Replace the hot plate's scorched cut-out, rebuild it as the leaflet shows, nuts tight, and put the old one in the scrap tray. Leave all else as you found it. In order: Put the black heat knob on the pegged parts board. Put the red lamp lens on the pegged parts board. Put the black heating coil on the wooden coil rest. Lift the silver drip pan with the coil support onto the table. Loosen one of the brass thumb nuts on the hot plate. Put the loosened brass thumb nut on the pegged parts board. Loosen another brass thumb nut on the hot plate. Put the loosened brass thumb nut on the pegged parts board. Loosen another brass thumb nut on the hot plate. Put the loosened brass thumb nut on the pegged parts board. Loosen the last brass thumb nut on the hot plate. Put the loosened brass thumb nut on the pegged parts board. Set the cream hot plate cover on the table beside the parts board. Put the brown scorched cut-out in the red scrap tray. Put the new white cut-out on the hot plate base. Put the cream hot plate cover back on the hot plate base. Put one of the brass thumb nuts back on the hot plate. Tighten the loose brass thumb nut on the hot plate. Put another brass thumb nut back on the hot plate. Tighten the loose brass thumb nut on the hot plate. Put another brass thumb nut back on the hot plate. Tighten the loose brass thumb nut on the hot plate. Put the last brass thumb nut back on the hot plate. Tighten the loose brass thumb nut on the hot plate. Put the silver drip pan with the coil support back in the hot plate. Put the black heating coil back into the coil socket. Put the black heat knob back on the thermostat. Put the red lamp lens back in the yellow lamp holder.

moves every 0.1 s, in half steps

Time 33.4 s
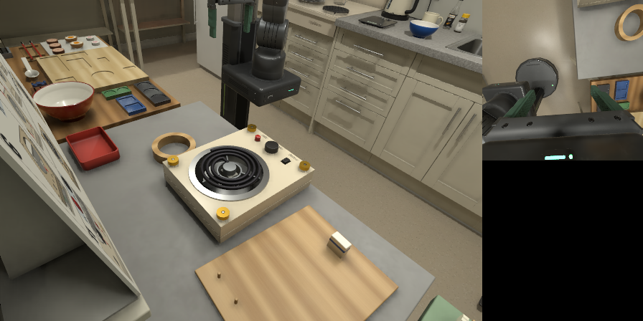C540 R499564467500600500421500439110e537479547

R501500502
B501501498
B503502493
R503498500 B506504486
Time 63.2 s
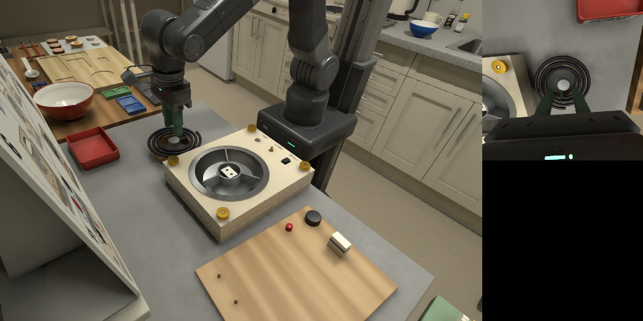C540 R467602398500600500436500577037e532490438

R543450460500500500540
R562474446502500499540
R573490436500500497540
R576496434499500498522
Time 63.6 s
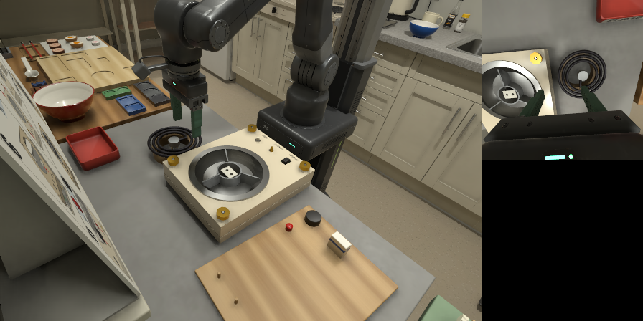C540 R477595389500600501436499577073e540488438

R576498434
R576500434
R574500435
R571502437
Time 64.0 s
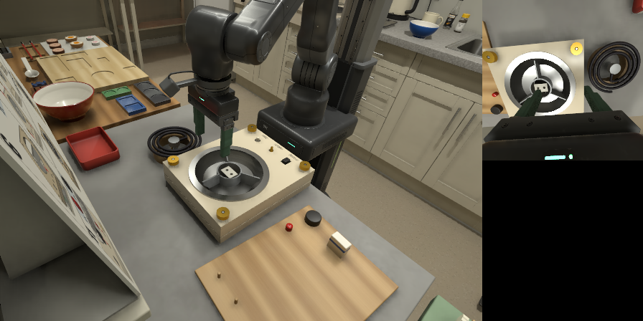C540 R495595373500600500436500577084e546488433

R556518451
R537532469
R517524486
R505508497
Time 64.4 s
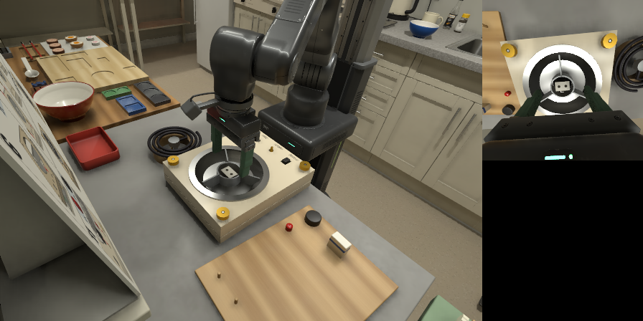C540 R504600365500600500436500577084e549490428

R501500502
hold
hold
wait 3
R500516503
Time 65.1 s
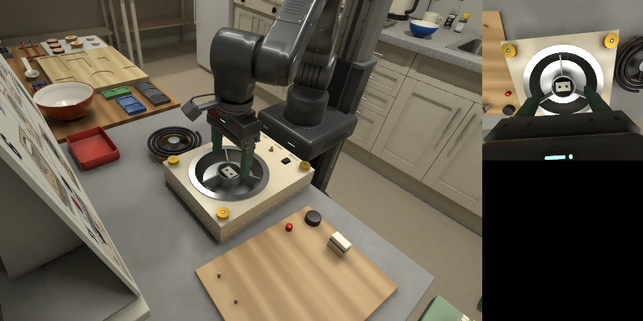C540 R504600365500600500436500577084e548490428

R500536503
R500546503
R500542503500500500526
R500526503
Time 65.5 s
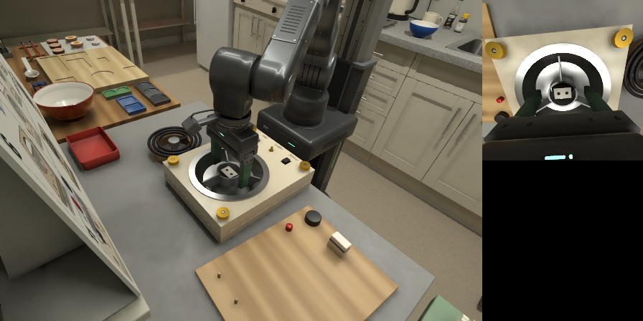C540 R504609365500600500436500577084e546493423

R502510503
R502502503
hold
hold
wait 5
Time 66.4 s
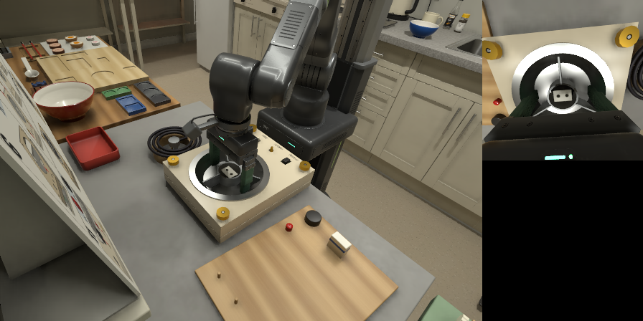C540 R504610365500600500436500577098e546493423

R501466502
R497432500
R476428487
R452450470
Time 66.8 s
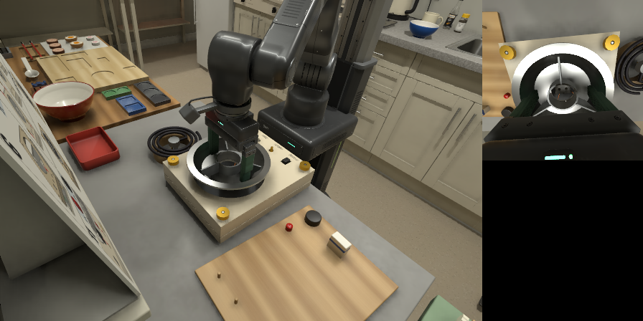C540 R502600364500600500436500577098e547491427

R430474454
R420490446
R416498444
R416498444
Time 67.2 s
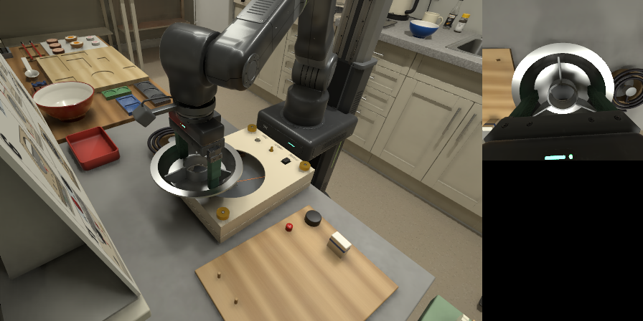C540 R485597352501600500436500577098e538499417

R416498444
R416500444
R420508446
R426520452
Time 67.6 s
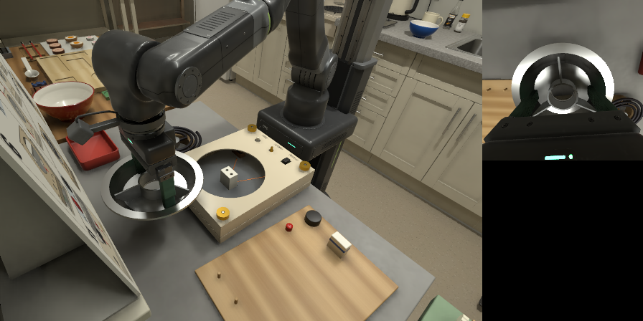C540 R469597341501600500436500577098e527513406

R451546469
R477570485
R493580497
R498576501
